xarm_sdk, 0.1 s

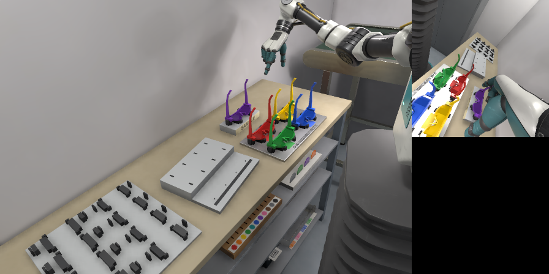R 429 -543 242, 1 5 -100, 39 92 6, 72, tips 15 -12 123, 15 106 124, 6 44 74, -10 40 66, -21 39 59. Base. Camera 210 581 697, 37 -74 -56, -92 -39 -9
arm.set_servo_cartesian([428.6, -542.7, 241.5, 176.8, -0.5, 157.2])
arm.set_gripper_position(638)
arm.move_thumb(14.9, -12.2, 122.8)
arm.move_index(15.1, 105.8, 123.6)
arm.move_middle(6.5, 43.7, 74.2)
arm.move_ring(-10.0, 39.9, 66.1)
arm.move_little(-21.1, 38.6, 59.3)
base.move(0.0, 0.0, 0.0)

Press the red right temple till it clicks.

finish()
